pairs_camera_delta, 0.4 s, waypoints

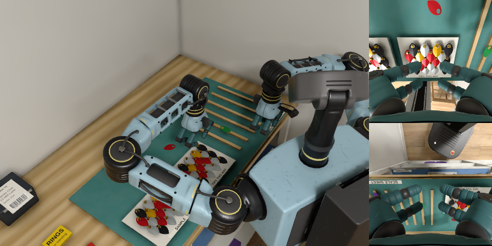R 265 21 1234, 2 72 69, -59 57 -58, 28, tips 19 -22 109, 19 22 109, -19 22 109, -19 -22 109. L 35 60 1237, 3 73 69, 60 -56 57, 27, tips 19 22 109, 19 -22 109, -19 -22 109, -19 21 109. Base. Camera 1023, -2 -72 -69

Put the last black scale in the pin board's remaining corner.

R: position x=+0 y=-1 z=+0 rotation rx=+0.0 ry=+0.2 rz=-0.2 thumb thumb_x=+0 thumb_y=+0 thumb_z=+0 index index_x=+0 index_y=+0 index_z=+0 middle middle_x=+0 middle_y=+0 middle_z=+0 ring ring_x=+0 ring_y=+0 ring_z=+0 | L: position x=-17 y=-7 z=-30 rotation rx=-0.2 ry=-0.4 rz=+0.4 thumb thumb_x=+0 thumb_y=+0 thumb_z=+0 index index_x=+0 index_y=+0 index_z=+0 middle middle_x=+0 middle_y=+1 middle_z=+0 ring ring_x=+0 ring_y=+0 ring_z=+0 | base forward=+0 left=+0 turn_left=+0.0
